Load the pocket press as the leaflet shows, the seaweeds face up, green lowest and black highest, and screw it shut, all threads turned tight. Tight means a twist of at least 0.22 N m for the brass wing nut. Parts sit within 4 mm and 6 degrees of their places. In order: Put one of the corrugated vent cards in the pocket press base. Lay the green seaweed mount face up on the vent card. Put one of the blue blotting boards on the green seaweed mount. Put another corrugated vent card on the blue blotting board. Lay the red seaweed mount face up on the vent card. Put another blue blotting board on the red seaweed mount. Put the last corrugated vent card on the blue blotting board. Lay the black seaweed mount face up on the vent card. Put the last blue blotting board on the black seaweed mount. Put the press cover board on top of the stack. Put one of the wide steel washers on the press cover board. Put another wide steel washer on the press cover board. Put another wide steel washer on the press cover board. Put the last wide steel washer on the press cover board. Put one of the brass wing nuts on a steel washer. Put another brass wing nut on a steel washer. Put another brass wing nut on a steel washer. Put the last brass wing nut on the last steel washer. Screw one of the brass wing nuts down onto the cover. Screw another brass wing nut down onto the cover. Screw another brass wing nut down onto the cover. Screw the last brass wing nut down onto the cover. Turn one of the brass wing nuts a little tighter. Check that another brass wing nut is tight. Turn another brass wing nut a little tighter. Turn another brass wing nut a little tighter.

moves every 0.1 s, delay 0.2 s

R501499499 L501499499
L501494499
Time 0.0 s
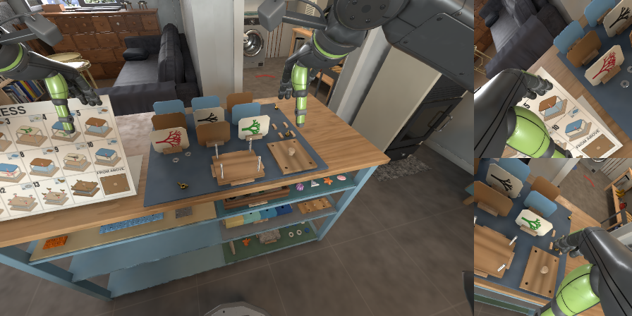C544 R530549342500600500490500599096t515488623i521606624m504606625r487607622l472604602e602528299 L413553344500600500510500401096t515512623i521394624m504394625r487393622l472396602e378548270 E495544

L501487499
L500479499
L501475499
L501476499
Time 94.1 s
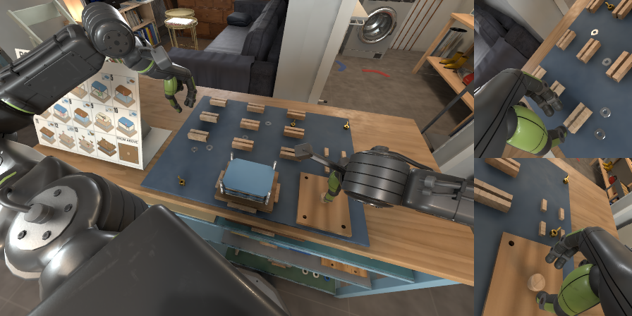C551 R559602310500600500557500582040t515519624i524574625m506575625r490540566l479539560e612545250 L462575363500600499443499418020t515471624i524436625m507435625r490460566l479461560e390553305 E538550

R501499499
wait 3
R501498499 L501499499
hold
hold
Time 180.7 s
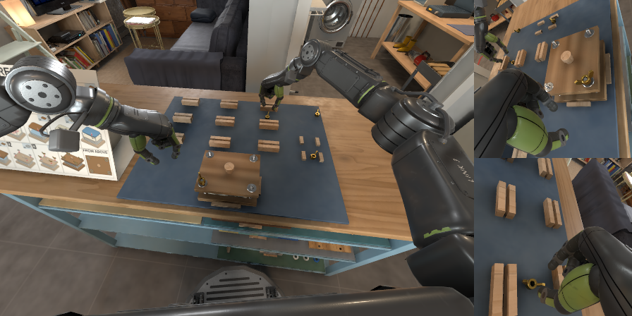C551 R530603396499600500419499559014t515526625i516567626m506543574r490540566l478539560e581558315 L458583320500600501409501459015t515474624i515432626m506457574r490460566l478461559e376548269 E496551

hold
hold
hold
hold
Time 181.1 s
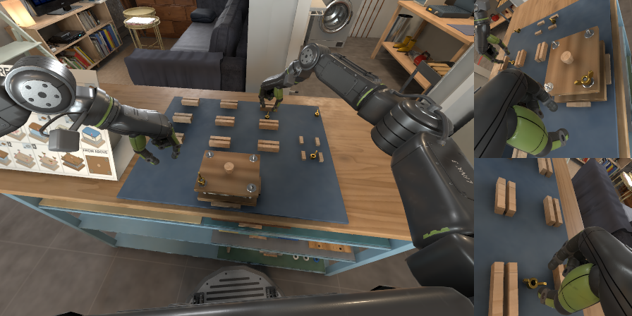C551 R530604397499600501420498559014t515526625i516567626m506543574r490540566l478539560e581558315 L458583320500600501409501459015t515474624i515432626m506457574r490460566l478461559e375548269 E496551

R501498498 L501499498
hold
L501499499
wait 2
R500503498500494500500
R499508498500489500500
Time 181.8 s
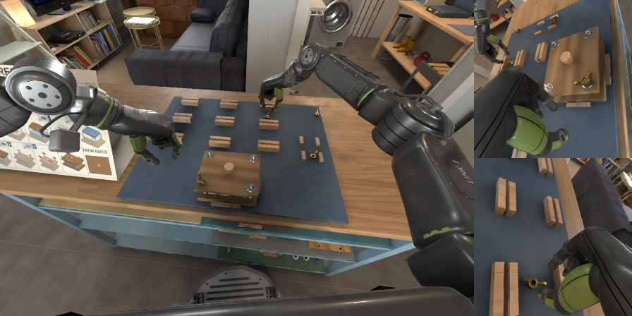C551 R530604397499600501420498559014t515526625i516567626m506543574r490540566l478539560e581558315 L458583320500600501409501459015t515474624i515432626m506457574r490460566l478461559e375548269 E496551

R499515498499488500500
R499518498499490500500
R501517498500494500500
R501512499
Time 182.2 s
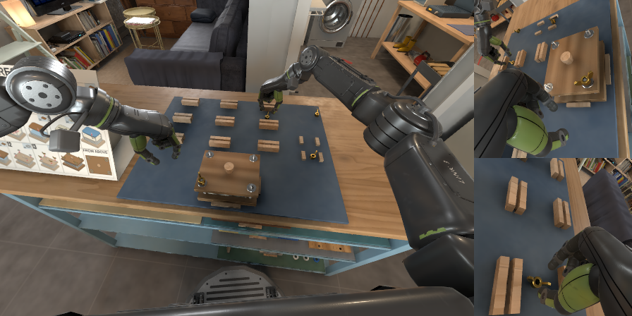C551 R530608396499600501413499549014t515526625i516567626m506543574r490540566l478539560e577560316 L458583320500600501409500459015t515474624i515432626m506457574r490460566l478461559e375548269 E496551

R501506499
hold
hold
hold
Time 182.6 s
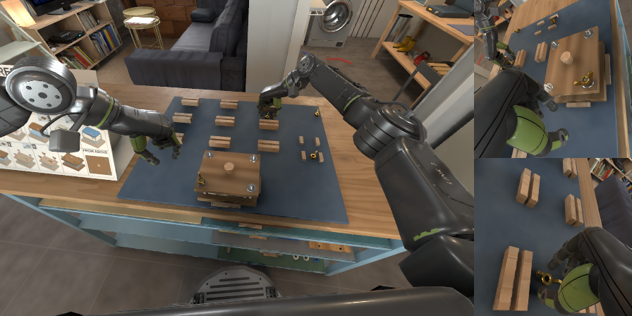C551 R530614396499600500410499544014t515526625i516567626m506543574r490540566l478539560e575563316 L458583320500600501409500459015t515474624i515432626m506457574r490460566l478461559e375548269 E496551

hold
R500500499
hold
R500500498
R501500498t500506500i500494500
hold
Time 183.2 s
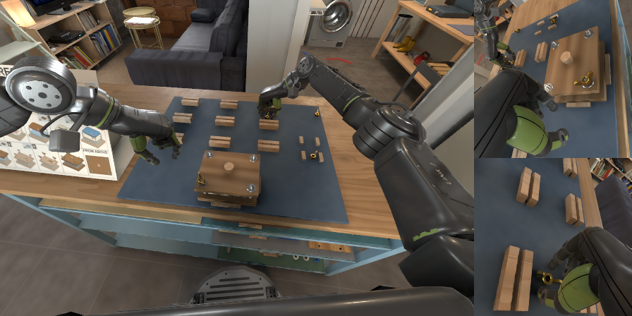C551 R530614396499600500410499545015t515526625i516567626m506543574r490540566l478539560e574563317 L458583320500600501409501459015t515474624i515432626m506457574r490460566l478461559e375548269 E496551

Rt500506500i500494500
Rt500507500i500493500
Rt500507499i500494499
Rt500508499i501493500
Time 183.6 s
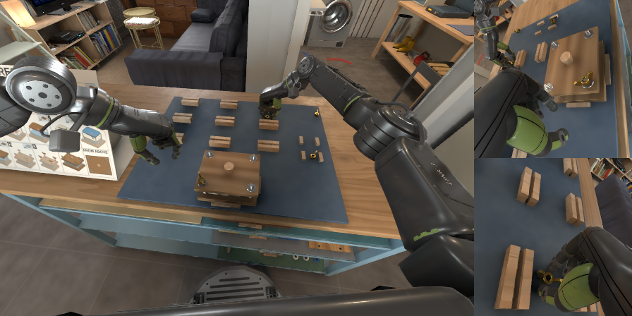C551 R530614396499600500411499545009t515528625i516561626m506543574r490540566l478539560e575563317 L458583320500600501409501459015t515474624i515432626m506457574r490460566l478461559e375548269 E496551

Rt500506498i500496499
Rt500511497i501493497m500500499r500500499l501500499
Rt501514496i502489496m500500497r500500497l501500497
Rt502516495i502487495
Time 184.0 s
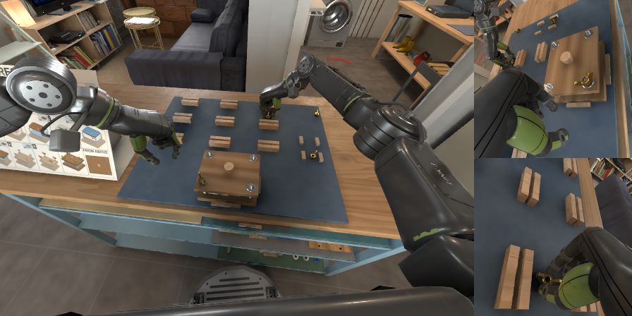C551 R530614396499600500411499545005t515530625i516558626m506543574r490540566l478539560e575563317 L458583320500600501409501459015t515474624i515432626m506457574r490460566l478461559e375548269 E496551

Rt502515496i502488496m500500497r500500497l501500497
Rm500500497r500500497l501500497
Rm500500497
Rm500500497r500500497l500500498
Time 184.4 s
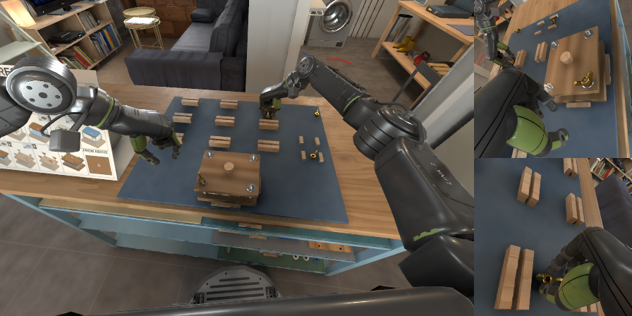C551 R530614396499600500411499545004t514531625i516557626m506544570r491540562l480539556e575563317 L458583320500600501409501459015t515474624i515432626m506457574r490460566l478461559e375548269 E496551

Rm500500497r499500497l500500498
R500497499
R500493499m500500497r500501498l500501498
R500486499
R500478498
